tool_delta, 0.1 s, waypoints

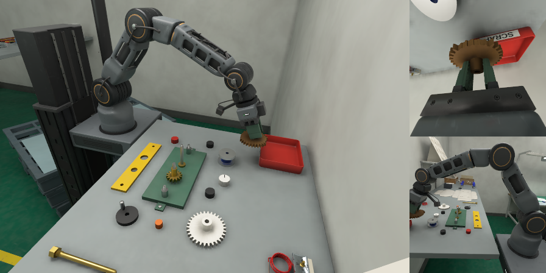R 185 366 629, 39 91 -12, 30 0 95, 23. Base. Camera 482, 3 53 85, 100 -5 0

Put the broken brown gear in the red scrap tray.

R447540538499501499477 B500500500
